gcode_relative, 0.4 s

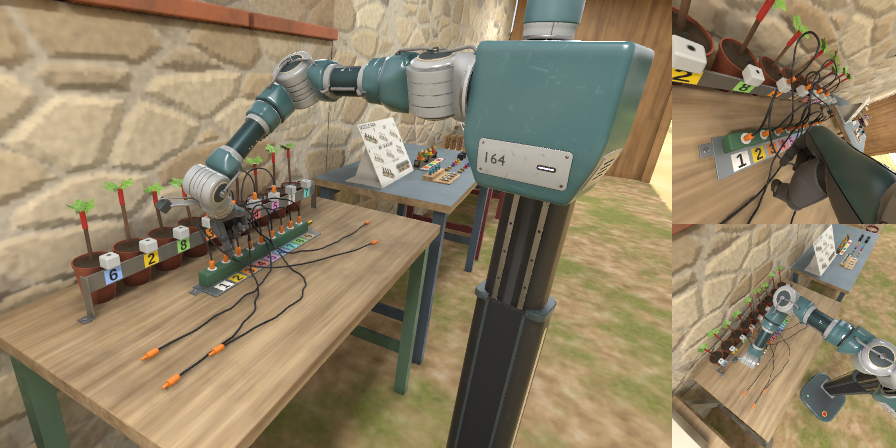R 242 -568 121, -19 12 -97, -60 -80 2, 11, tips 15 29 124, 15 65 125, 7 44 74, -10 40 66, -22 39 60. Base. Camera 728 226 558, -68 -63 -37, -69 72 6

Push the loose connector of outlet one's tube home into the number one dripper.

G91 G1 X-18.0 Y98.9 Z-3.3 A13.0 B18.6 C19.7 S10.9
